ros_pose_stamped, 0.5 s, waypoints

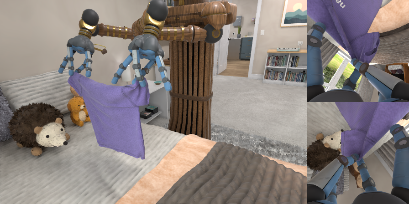R 842 -164 452, 54 0 -84, 84 1 54, 0, tips 0 -9 181, 116 0 177, 0 7 183, -115 0 177. L 840 237 440, 54 0 -84, -84 -1 -54, 0, tips 0 -15 171, 116 0 177, -21 9 167, -129 0 171. Base. Camera 1304 660 618, -74 -56 -37, -59 81 -7
right_pose: {position: {x: 0.8416, y: -0.1637, z: 0.4525}, orientation: {x: 0.676, y: 0.681, z: 0.199, w: 0.199}}
right_gripper: {position: 0.0000}
right_thumb: {thumb_x: 0.0000, thumb_y: -0.0091, thumb_z: 0.1811}
right_index: {index_x: 0.1158, index_y: -0.0001, index_z: 0.1770}
right_middle: {middle_x: 0.0001, middle_y: 0.0073, middle_z: 0.1827}
right_ring: {ring_x: -0.1152, ring_y: 0.0000, ring_z: 0.1770}
left_pose: {position: {x: 0.8402, y: 0.2369, z: 0.4403}, orientation: {x: -0.681, y: 0.677, z: -0.197, w: 0.197}}
left_gripper: {position: 0.0000}
left_thumb: {thumb_x: 0.0000, thumb_y: -0.0150, thumb_z: 0.1705}
left_index: {index_x: 0.1155, index_y: 0.0000, index_z: 0.1773}
left_middle: {middle_x: -0.0206, middle_y: 0.0094, middle_z: 0.1665}
left_ring: {ring_x: -0.1293, ring_y: 0.0000, ring_z: 0.1709}
base: {forward: 0.0000, left: 0.0000, turn_left: 0.000}

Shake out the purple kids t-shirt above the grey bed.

right_pose: {position: {x: 0.9137, y: -0.1608, z: 0.4525}, orientation: {x: 0.672, y: 0.676, z: 0.214, w: 0.212}}
right_thumb: {thumb_x: 0.0000, thumb_y: 0.0270, thumb_z: 0.1546}
right_middle: {middle_x: 0.0005, middle_y: -0.0445, middle_z: 0.1414}
left_pose: {position: {x: 0.9123, y: 0.2397, z: 0.4203}, orientation: {x: -0.677, y: 0.672, z: -0.214, w: 0.210}}
left_thumb: {thumb_x: 0.0000, thumb_y: -0.0301, thumb_z: 0.1583}
left_index: {index_x: 0.1157, index_y: 0.0000, index_z: 0.1774}
left_middle: {middle_x: -0.0001, middle_y: 0.0327, middle_z: 0.1467}
left_ring: {ring_x: -0.1305, ring_y: 0.0000, ring_z: 0.1698}
base: {forward: 0.0000, left: 0.0001, turn_left: 0.000}
